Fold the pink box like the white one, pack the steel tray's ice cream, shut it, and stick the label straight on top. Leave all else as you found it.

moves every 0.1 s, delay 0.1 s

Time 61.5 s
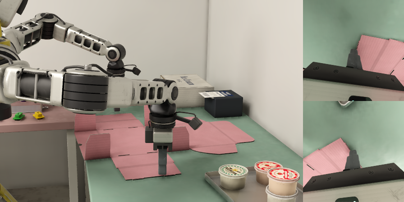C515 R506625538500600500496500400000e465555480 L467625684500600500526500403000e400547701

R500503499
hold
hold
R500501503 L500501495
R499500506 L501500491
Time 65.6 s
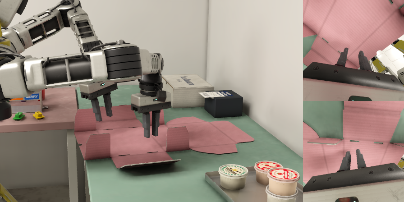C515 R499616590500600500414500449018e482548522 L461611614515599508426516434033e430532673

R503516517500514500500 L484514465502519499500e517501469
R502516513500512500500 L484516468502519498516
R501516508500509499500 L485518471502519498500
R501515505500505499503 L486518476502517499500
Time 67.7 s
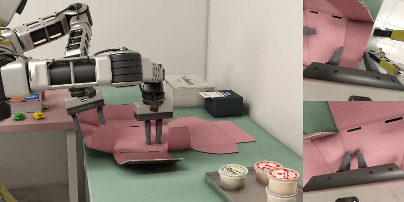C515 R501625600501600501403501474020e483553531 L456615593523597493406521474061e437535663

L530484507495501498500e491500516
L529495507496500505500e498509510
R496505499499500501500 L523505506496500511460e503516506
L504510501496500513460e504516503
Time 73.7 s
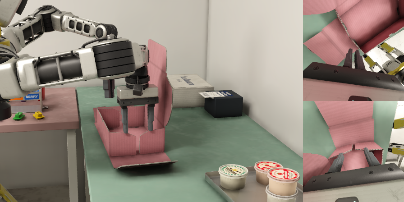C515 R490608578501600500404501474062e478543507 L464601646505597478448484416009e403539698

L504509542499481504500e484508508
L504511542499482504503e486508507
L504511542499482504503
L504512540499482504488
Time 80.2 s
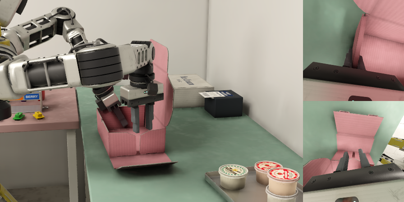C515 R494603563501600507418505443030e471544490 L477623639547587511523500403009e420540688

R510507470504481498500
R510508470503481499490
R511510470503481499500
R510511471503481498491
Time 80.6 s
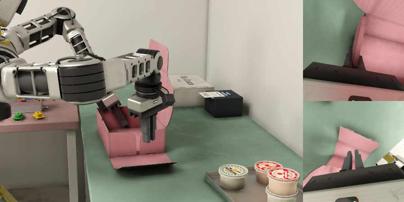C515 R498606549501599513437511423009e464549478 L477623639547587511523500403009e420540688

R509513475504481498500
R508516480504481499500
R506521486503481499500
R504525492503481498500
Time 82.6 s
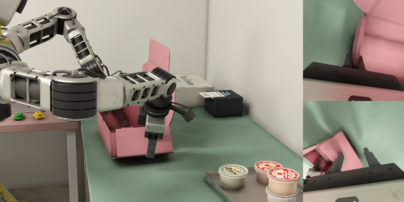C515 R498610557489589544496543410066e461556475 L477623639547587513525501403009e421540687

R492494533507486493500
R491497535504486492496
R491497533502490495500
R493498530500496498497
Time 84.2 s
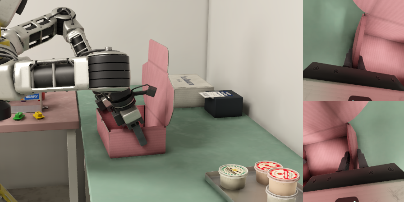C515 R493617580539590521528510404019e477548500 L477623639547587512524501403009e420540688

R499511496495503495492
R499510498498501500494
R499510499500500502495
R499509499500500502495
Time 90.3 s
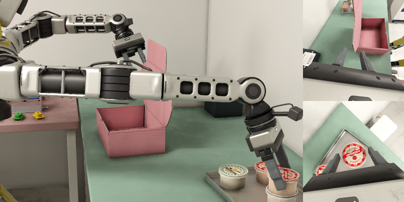C515 R574610498539591483460500408085e480557508 L489578663536562430407527477041e397546702

R500499500500500500497
R500500501500500500496
hold
R500500500500500500497
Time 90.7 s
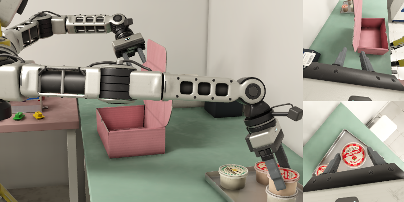C515 R574610498539591483460500408081e480557508 L489578663536562430407527477041e397546702

hold
R500500500500500500497
hold
R500500500500500500497
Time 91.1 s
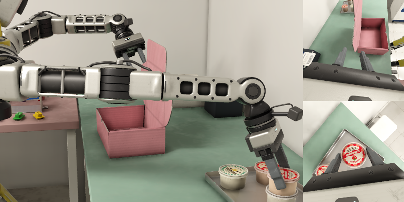C515 R574610498539591483460500408075e480557508 L489578663536562430407527477041e397546702

hold
R500500500500500500497
hold
R500500500500500500497
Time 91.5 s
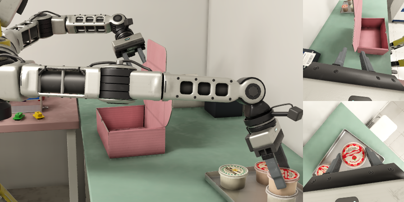C515 R574610498539591483460500408070e480557508 L489578663536562430407527477041e397546702

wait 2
R498498501500499500500
R492491506
R485485509500498500500
R477484513500497500500
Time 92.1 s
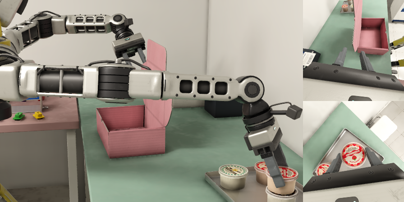C515 R572609499539591483461500408070e479555503 L489578663536562430407527477041e397546702

R469488519500496500500
R462492524500496500500
R457494528501495500500
R454495529501494501500
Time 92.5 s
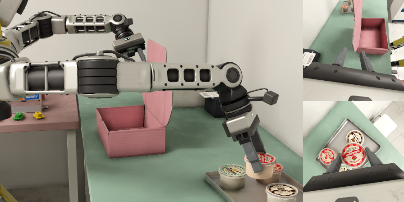C515 R560603506540590485465500406070e471548488 L489578663536562430407527477041e397546702

R453496530500493501500
R453496531500493501500e485495484
R453496531500494501500
R453495530500494501500
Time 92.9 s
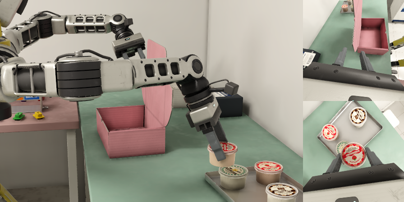C515 R540601519541590489474500403070e463547478 L489578663536562430407527477041e397546702

R453495530500494501500
R453496531500494501500
R453496531500494501500
R455496531500493500500
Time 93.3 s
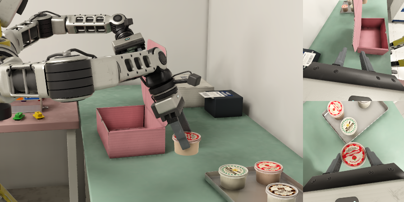C515 R519599532542590492483500401070e459546474 L489578663536562430407527477041e397546702

R458496533500493500500e506490508
R463497537500494501500e513486517
R471498541500494501500e519485526
R479499545500494501500e523485534
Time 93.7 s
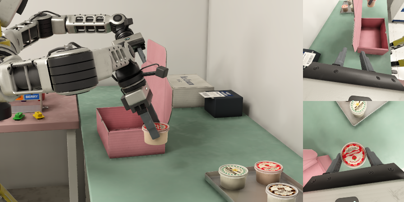C515 R501597546543590496492500400070e462542478 L489578662536562430407527477041e397546702

R487500550500494501500e526486542
R492501553501494501500e524487546
R493501553501493500500
R494500553500493500500
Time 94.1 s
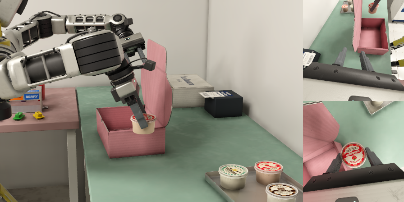C515 R494597567542591500501500400070e472536496 L489578663536562430407527477041e397546702

R494501553500494500500
R494501554501494500500
R494501553501494500500
R494500553500494500500
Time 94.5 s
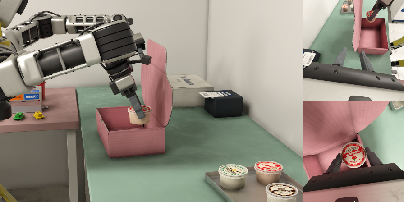C515 R491598590542591504510500401070e478534518 L489578663536562430407527477041e397546702

R494500553500494500500
R494500553501493500500
R494501553501493500500e493502546
R495500545500495499500
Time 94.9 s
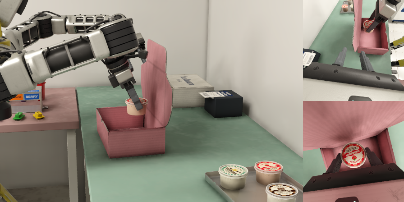C515 R489598613541591508519500402070e478536539 L489578663536562430407527477041e397546702

R497500524500497499500
hold
hold
hold
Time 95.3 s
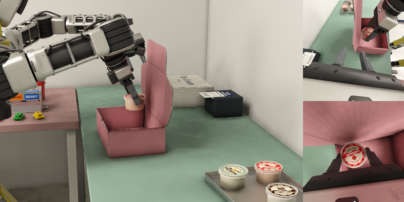C515 R487598625541591510524499403070e476536550 L489578663536562430407527477041e397546702

hold
R504520499
R506539499
R505546499
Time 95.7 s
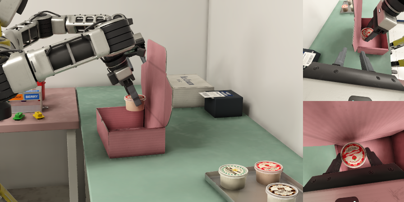C515 R488601625541591510524500403070e476538550 L489578663536562430407527477041e397546702

R502540500
R500530500
R500519500500500500509
R500509500
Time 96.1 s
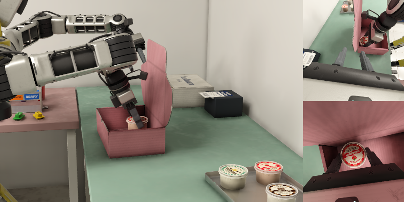C515 R489618625541591510524500403070e478547552 L489578663536562430407527477041e397546702

hold
hold
R500496499
R499477499
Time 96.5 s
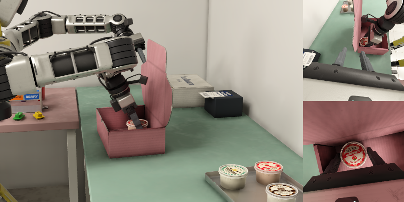C515 R489621625541591510524500403079e478548552 L489578663536562430407527477041e397546702

R497457498
R497452493
R499460485500501500500
R502473472
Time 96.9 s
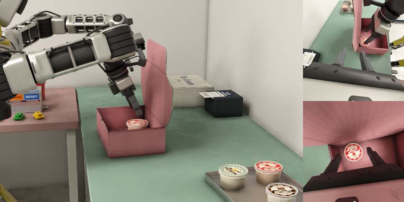C515 R488604623541591510524500403079e477540549 L489578663536562430407527477041e397546702

R504485460500501500500
R506493451500502500500
R507497447500502500503
R506499446
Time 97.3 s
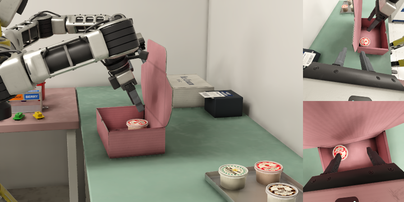C515 R490598605542590510522500402079e479535532 L489578663536562430407527477041e397546702

R506500446499502500500
R507500446e489500446
R507500446500502501500
R507499446500502501500
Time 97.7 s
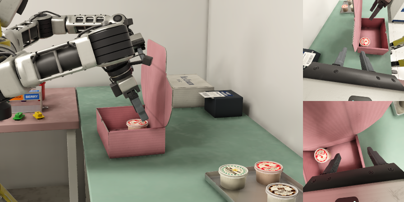C515 R493598581542590509520500402082e477535509 L489578663536562430407527477041e397546702

R507499445499502500500
R507499446499502500503
R509499448500502500500
R517501453500502500500
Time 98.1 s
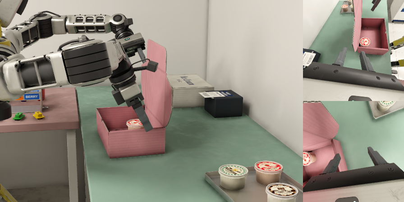C515 R496597558542591508517500402085e467540485 L489578663536562430407527477041e397546702

R525503460499502500500e477511473
R536505468499503500500
R545507475500503500500
R549509478500503500500
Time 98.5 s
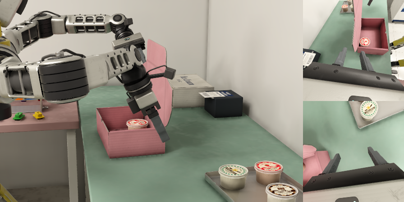C515 R509599541542591506514500401085e457546472 L489578663536562430407527477041e397546702

R550508479
R550507480499502500500
R550507480500503500500
R551508480500503499500
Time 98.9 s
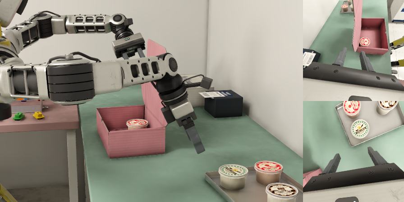C515 R530602532541591504511500401085e460548475 L489578663536562430407527477041e397546702

R547508482500502499500
R529504490e510498512
R510501497
hold
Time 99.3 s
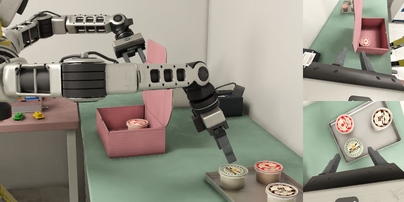C515 R546605526542591504508500400085e465548481 L489578663536562430407527477041e397546702

R500500501
R502502501
R507513501
R511525502
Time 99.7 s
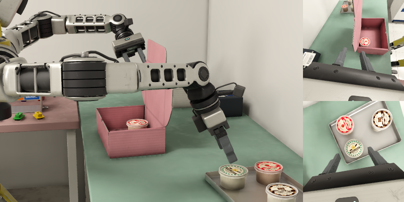C515 R547605526542591504508500400085e466548481 L489578663536562430407527477041e397546702

R513529501
R511526501
R507521501
R503516500
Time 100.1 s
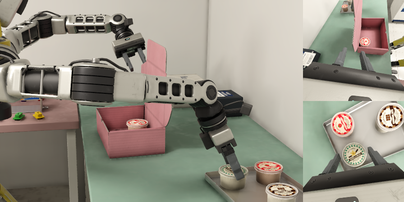C515 R552617526542591504508500400085e469552485 L489578663536562430407527477041e397546702

R501508500
R500502500
hold
R500500500500501500497
R500500500500501500496
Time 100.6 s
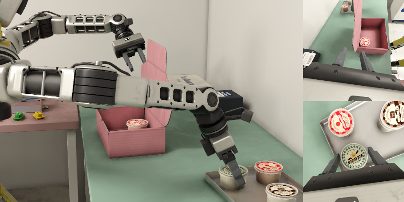C515 R552620526542591504508500400085e470553486 L489578663536562430407527477041e397546702

R500500500500500500500
R500500500500499500497
R500500500500500500500
R500500500500500500497
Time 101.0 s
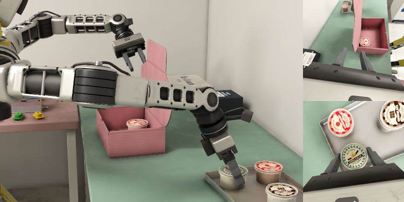C515 R552620526542591503508500400078e470553486 L489578663536562430407527477041e397546702

hold
R500500500500500500497
hold
hold
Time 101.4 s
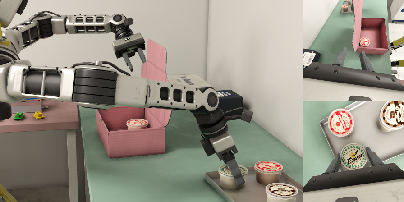C515 R552620526542591503508500400073e470553486 L489578663536562430407527477041e397546702

R500498500
R499485501
R497471502
R490468504
R481473507500499500500
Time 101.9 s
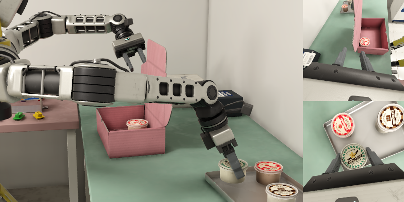C515 R552614527542591503508500400073e469551485 L489578663536562430407527477041e397546702

R470479510
R462485514500498500500e485491484
R456489516
R452491518500498501500
